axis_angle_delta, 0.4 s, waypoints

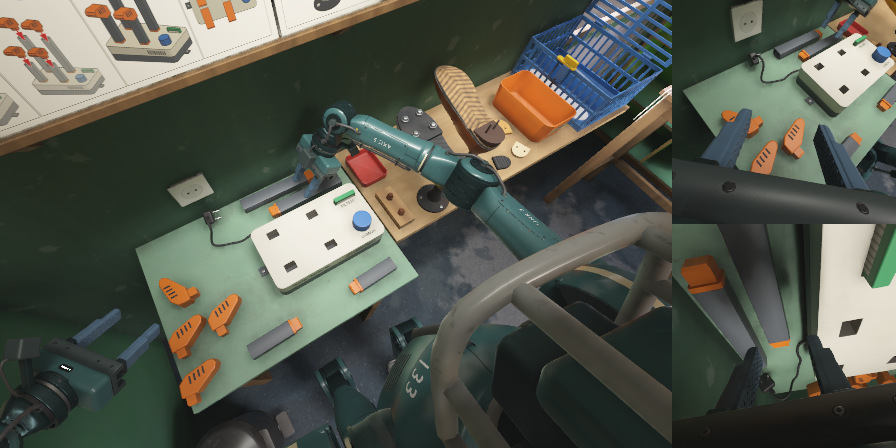R 596 15 93, -5 51 -86, -99 -12 -1, 46. L 382 405 244, 55 -56 -61, -71 -70 0, 64. Base. Camera 169 149 797, 37 -21 -90, -45 -89 2

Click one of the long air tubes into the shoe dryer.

right position: 0.8 1.7 -7.2; rotation: -0.29 0.26 -0.92 2.8
left position: 0.0 0.0 0.0; rotation: 0.75 0.56 0.36 0.1
base: 0.0 0.0 0.0
